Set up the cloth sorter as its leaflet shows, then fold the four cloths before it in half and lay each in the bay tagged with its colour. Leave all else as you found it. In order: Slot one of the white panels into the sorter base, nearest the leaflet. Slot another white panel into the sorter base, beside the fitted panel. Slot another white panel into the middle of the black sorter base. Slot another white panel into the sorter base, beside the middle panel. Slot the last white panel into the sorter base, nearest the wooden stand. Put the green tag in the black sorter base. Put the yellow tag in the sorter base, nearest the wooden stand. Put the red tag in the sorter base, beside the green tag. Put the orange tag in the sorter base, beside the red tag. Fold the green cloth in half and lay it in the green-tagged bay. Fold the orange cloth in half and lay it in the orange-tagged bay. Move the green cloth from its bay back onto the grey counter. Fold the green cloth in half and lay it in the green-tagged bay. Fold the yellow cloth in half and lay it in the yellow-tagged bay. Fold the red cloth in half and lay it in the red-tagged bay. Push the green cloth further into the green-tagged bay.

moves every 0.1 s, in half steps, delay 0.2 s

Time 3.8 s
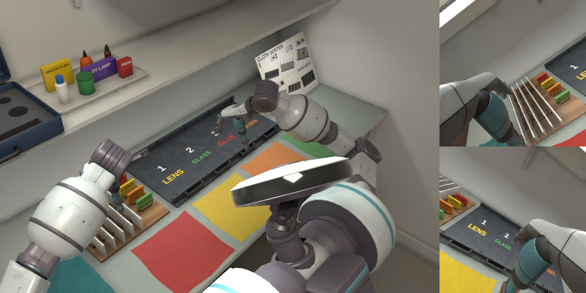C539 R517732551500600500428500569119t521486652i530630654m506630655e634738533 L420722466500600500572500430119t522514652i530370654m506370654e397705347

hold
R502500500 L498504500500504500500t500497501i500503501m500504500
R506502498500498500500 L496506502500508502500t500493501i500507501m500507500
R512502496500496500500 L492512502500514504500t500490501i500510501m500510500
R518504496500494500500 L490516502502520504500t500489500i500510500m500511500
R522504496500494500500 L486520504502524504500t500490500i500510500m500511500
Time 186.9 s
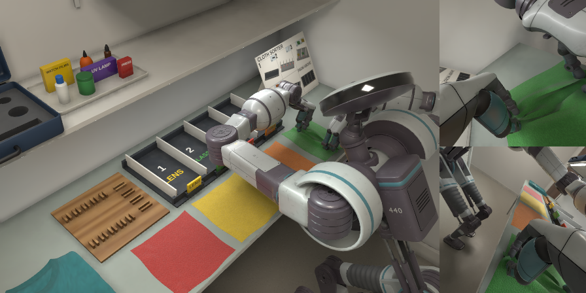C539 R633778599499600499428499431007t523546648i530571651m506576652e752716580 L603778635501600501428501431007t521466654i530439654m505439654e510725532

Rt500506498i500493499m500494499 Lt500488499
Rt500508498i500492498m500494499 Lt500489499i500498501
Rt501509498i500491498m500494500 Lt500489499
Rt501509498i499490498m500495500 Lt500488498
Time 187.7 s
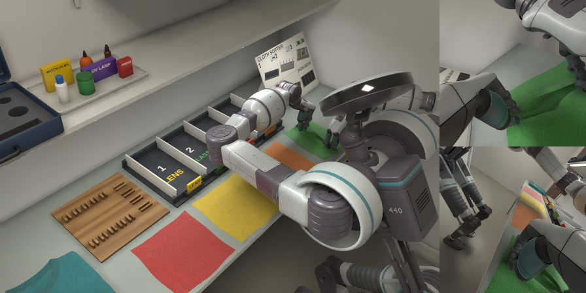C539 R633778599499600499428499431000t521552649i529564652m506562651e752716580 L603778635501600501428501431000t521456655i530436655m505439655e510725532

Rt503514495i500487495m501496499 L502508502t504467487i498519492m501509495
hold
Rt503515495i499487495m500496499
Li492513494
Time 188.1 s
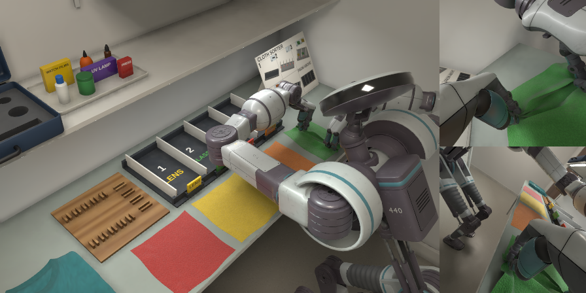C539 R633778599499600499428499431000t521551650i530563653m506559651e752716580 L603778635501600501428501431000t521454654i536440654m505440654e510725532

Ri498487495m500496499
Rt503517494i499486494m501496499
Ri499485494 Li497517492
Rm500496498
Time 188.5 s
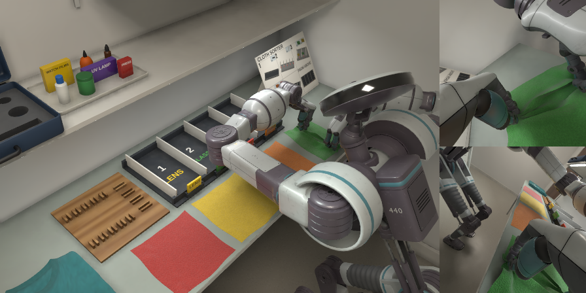C539 R633778599499600499428499431000t521551650i529562654m506557652e752716580 L604778635501600501427502431000t519453654i530438655m505440654e510726532

Rt503518493m500495498
Ri499484493 Li493515493
Li492514494
hold
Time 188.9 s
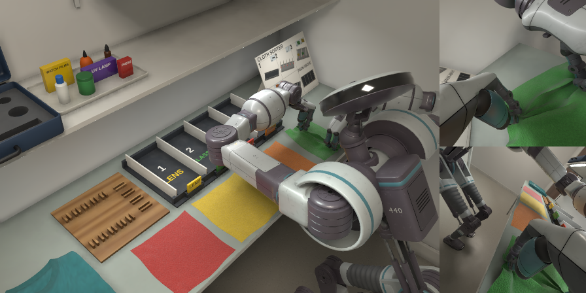C539 R633778599499600499428499431000t521551651i529562654m506556652e752716580 L603778635501600501428502431000t520453654i537441654m505439654e510726532

Lt506470488i499518492
hold
Li500518492
hold
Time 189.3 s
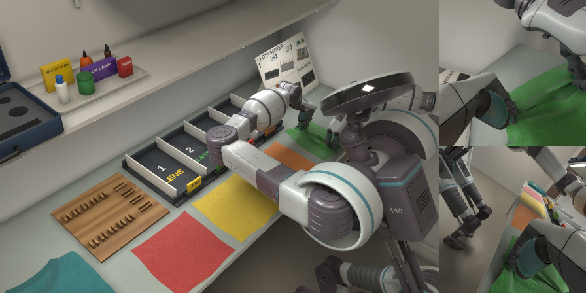C539 R633778599499600499428499431000t520551651i529562654m506556652e752716580 L604778635502600501427502431000t517453654i527438655m505439654e510726532

hold
hold
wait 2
R500500502 L500502502
R500494502 L500496502
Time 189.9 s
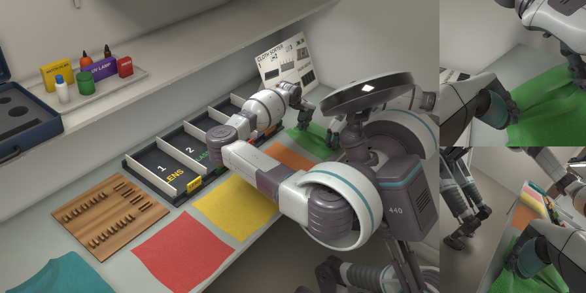C539 R633778599499600499428499431000t520551651i529562654m506556652e752716580 L603778635501600501428502431000t519453654i530438655m505438655e510726532

R500488502 L498488502
R500480500 L498480500
R500472498 L498472500
R502466498 L500466500
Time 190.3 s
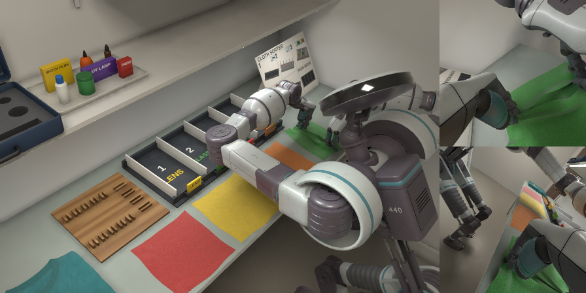C539 R633776599499600499428499431000t521551651i528562654m506556652e752716580 L603776636501600501428502431000t519453654i530438655m505438655e510725532

R502460498 L500460500e498472504
R502456500 L500456500e498466504
R502454500 L498452502e496452504
R500454500i500485493m500500498 L498452502e496442504
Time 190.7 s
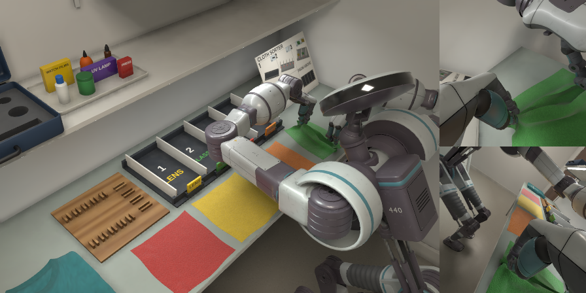C539 R633768599499600499428499431000t521551651i528562654m506556652e752717579 L603769636501600501428502431000t519453654i530438655m505438655e509721533

R500454498 L498454500e498450504
R502456498 L500456500e500462504
R502460498t503512495i502489495m500500499 L498460500
R500466500t502504498i502494498m500503501 L498466502
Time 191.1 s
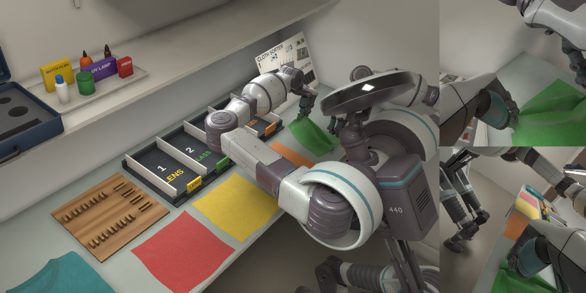C539 R633758599499600499428499431000t520551651i527563654m506558652e752717580 L603759636501600501428502431000t519453654i530438655m505438655e508711533

R500474500t501497500i502499499m499505502 L500474502
R500484500t500494501i500501500m499505502 L500484500
L500492500
Rm500501501
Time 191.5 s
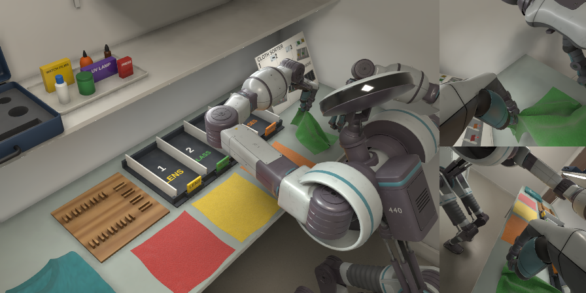C539 R634752598499600499428499431000t521549651i530563654m506562653e751718580 L603752636502600501428502431000t519453654i530438655m505438655e508706534

R500500500t501508498i500494498m501497499
Rt500496502i500502501m500501501
Rt500499502i500502501m500501501
Rt500499502
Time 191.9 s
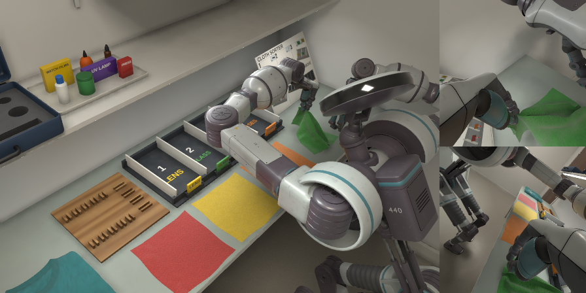C539 R634751598499600499428499431000t521548651i530563654m506562654e751718581 L603751636502600501428502431000t519453654i530438655m505438655e508706534

Rt500503500
Rt500505500
R500502502t500499500i500506500m500506500
R498504502t501495500i500510500m500509499e502492500
R494508504t501491500i500513501m500512500
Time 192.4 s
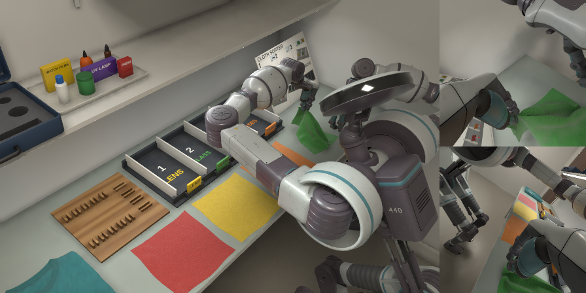C539 R634751598499600499428499431000t521547653i530565655m505564655e751718581 L603751636502600501428502431000t519453654i530438655m505438655e508706534

R492512506t500489500i500511500m500512500
R490518510t500488500i500510500m500512500
R488520510t500488500i500510499m500511500
R486522510t500488500i500511500m500511500
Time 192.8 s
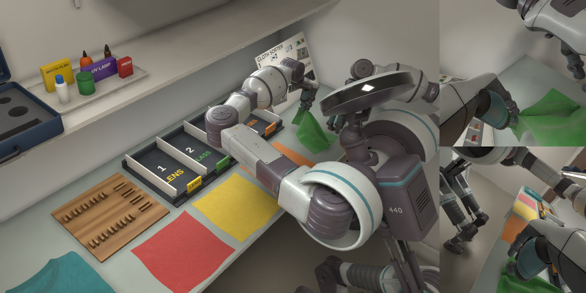C539 R633753599499600499428499431016t521540653i530578655m505576655e751716582 L603751636502600501428502431000t519453654i530438655m505438655e508706534

R486522512t500489500i500511500m501511500
R486522512t500489500i500510500m501511500
R486522512i500507500
R488522512
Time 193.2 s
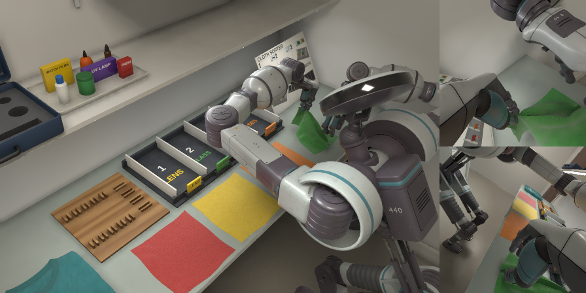C539 R630757602499600499428499431044t521526653i530590655m505590654e749715584 L603751636502600501428502431000t519453654i530438655m505438655e508706534

R488522512500498500500
R486522510
R486522512
R486524512
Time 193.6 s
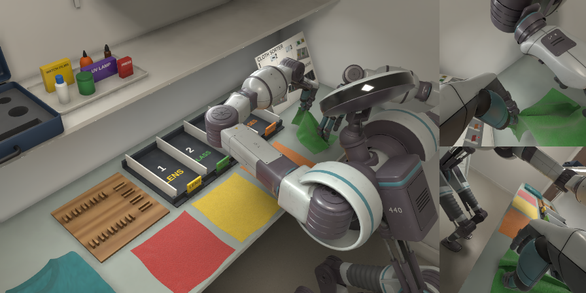C539 R627762604499600499428499431058t521519653i530597655m506598654e747714587 L603751636501600501428502431000t519453654i530438655m505438655e508706534

R488522510
R488524510
R490524510
R492526508
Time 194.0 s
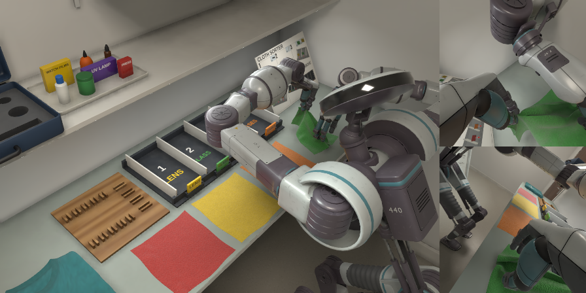C539 R624767606500600498428499430058t521519653i530597655m506598654e744712591 L603751636502600501428502431000t519453654i530438655m505438655e508706534

R494526504502498502500
R496524502
R498522500
R500520500
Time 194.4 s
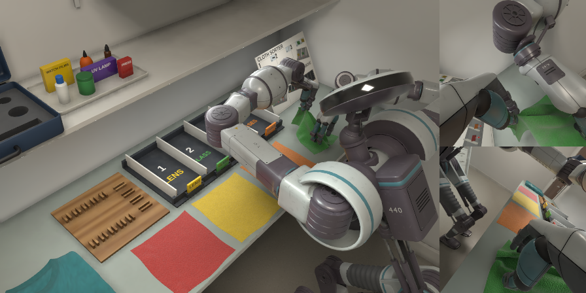C539 R622772608499600499429499430058t521519653i530597655m506598654e742712593 L603751636502600501428502431000t519453654i530438655m505438655e508706534

R500514500
R500512500
R500512500
R500510500
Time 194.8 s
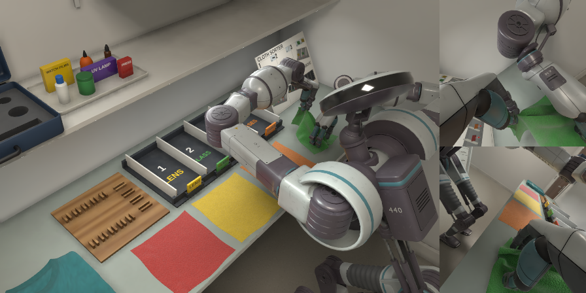C539 R622776608499600499429499430058t521519653i530597655m506598654e742712593 L603751636502600501428502431000t519453654i530438655m505438655e508706534

R500506500
R500508500
R500508502498500500500
Rm499500500
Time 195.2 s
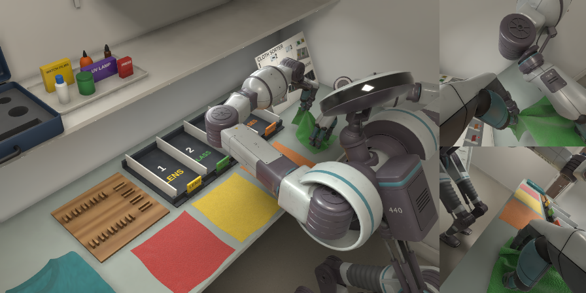C539 R622778608499600500429499430058t521519653i530597655m506598654e742712593 L603751636502600501428502431000t519453654i530438655m505438655e508706534

hold
Ri499500500
Rt500497500i499504500m500503500
Rt500493500i499508500m500507500
Rt500488500i500513499m500512500
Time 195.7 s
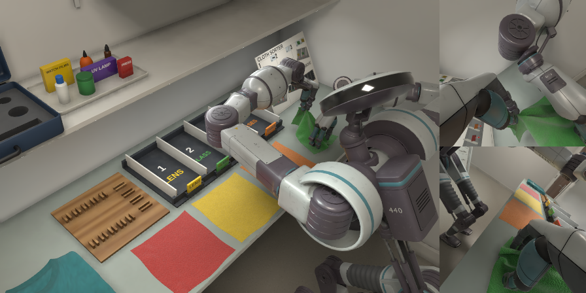C539 R622778608499600499429499430058t521519653i530597655m505598654e741711594 L603751636502600501428502431000t519453654i530438655m505438655e508706534

Rt500482500i500517499m500516500
R502508500498500502500t500476500i500518499m500518500
Rt500472498i500511500m500519499
Rt501471496i500506500m501518498
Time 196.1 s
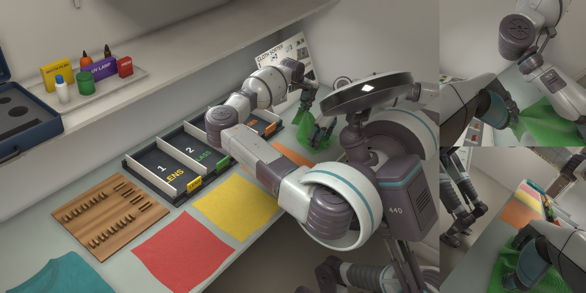C539 R621778608499600499429499430073t522515653i529609654m505608654e741711594 L603751636502600501428502431000t519453654i530438655m505438655e508706534

Rt501476494i500505501m501518498
Rt501485495m501520498
Rt501492497i500504500m500517498
R500504500500500500500t500506503i501507499m500502501
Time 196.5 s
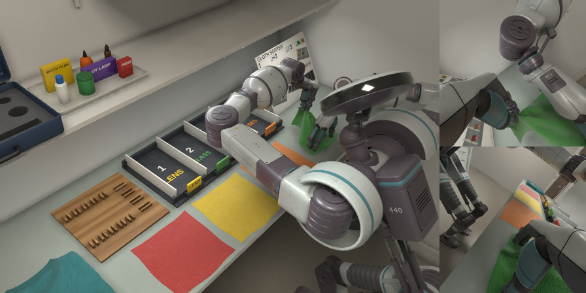C539 R622779608498600499429498430119t522484650i529622654m506628653e742712593 L603752636502600501428502431000t519453654i530438655m505438655e508706534

Rt499510504i501510497m500491502
Ri501509497m500488503
Ri501507498
Rt500506502i500501500
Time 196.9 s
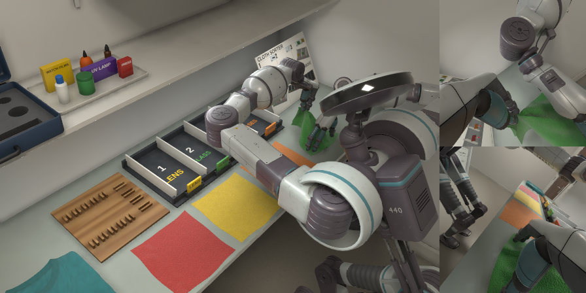C539 R622779608498600498429497430119t522480650i530627654m506638653e742712593 L603751636502600501428502431000t519453654i530438655m505438655e508706534

Rt500506502i500497501m499496501
Rm499495501
R500504500498500500500t500506502
Rt500506502m500495501
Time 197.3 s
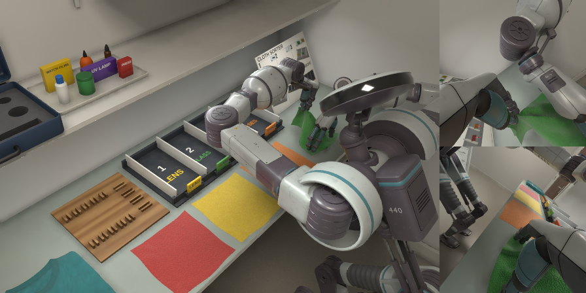C539 R622779608498600498429498430119t522484651i530632653m506633654e742712593 L603751636502600501428502431000t519453654i530438655m505438655e508706534

Rt500507502m500495501
Rt500508502
R500504502498500502500
Rt500508502
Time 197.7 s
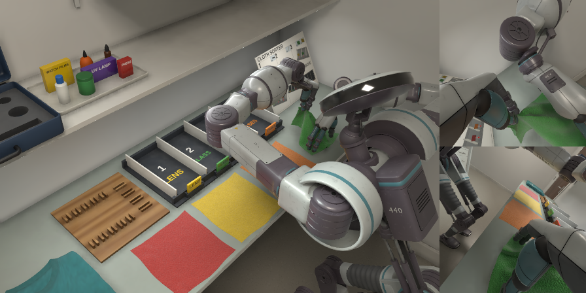C539 R622778608498600498429497430119t521485651i530630653m505631654e742712593 L603751636502600501428502431000t519453654i530438655m505438655e508706534

R500506500t500508502m500496500
Rt500508502m500498500
hold
Rt500509502
hold
Rt500509502m501499500
Rt500510502
Rt500509502m501500501
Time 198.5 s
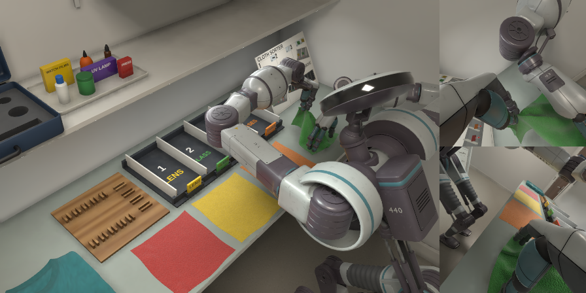C539 R622778608498600498429497430119t522487652i530630653m506629654e742712593 L603751636502600501428502431000t519453654i530438655m505438655e508706534

Rt500507502
R500506498498500502500t499505501
Rt499504500
Rm500501500
hold
Rt500504501
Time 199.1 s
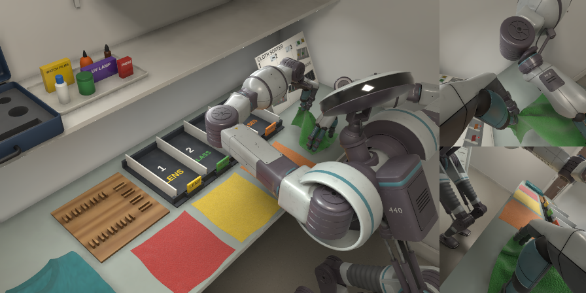C539 R622778608497600498428497430119t521488651i530630653m506629655e742712593 L603751636502600501428502431000t519453654i530438655m505438655e508706534

hold
Rt501504501
Rm500502499
hold
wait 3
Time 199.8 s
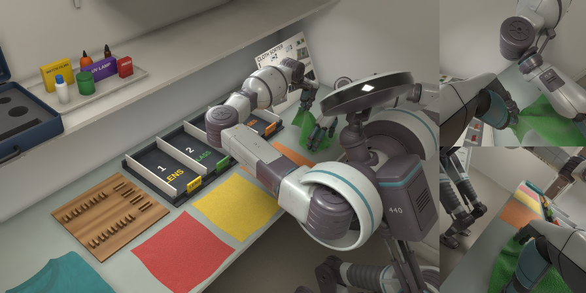C539 R622778608498600498429497430119t521488651i530630653m506630654e742712593 L603751636502600501428502431000t519453654i530438655m505438655e508706534

hold
Rt501505501
hold
Rm500500501
Rt502504502
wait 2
Rt502504501
Rt502503500
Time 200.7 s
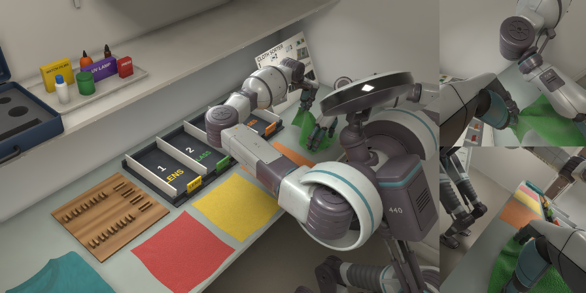C539 R622778608498600498429497430119t521488652i530630653m506630655e742712593 L603751636502600501428502431000t519453654i530438655m505438655e508706534

hold
hold
Rt502504501
hold
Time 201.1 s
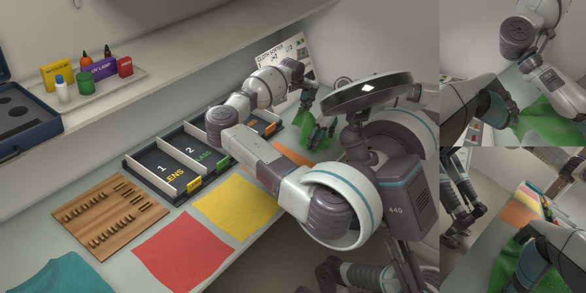C539 R622778608498600498429497430119t522489652i530630653m506630655e742712593 L603751636502600501428502431000t519453654i530438655m505438655e508706534

Rm500500499
hold
Rt502503501
hold
R500504498
R498500498502500496500m500500501 L498506502
R496496496508500490500 L498512502
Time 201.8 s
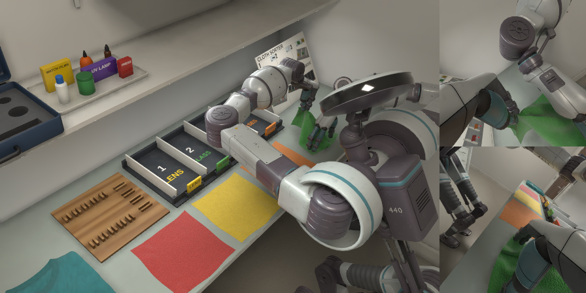C539 R622778608498600498429498430119t522489652i530630653m506630654e742712593 L603751636502600501428502431000t519453654i530438655m505438655e508706534

R496492494512500488500t501501500 L496520504
R496492494512500486500t499496500 L494524504
R494496494508500490500t498495499 L496526504
R492500494m500501500 L496526506
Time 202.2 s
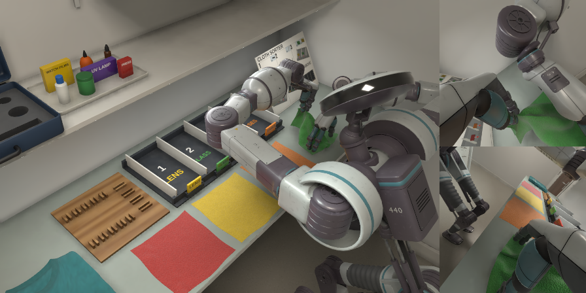C539 R622777608503600503429505430118t523491653i530630653m506630655e741711595 L602754636501600501428502431000t519453654i530438655m505438655e508707534

R490502490502500498500 L496522506
R488504486 L496520504
R486502482m500505499 L496516502
R484502482m500507499 L498512502
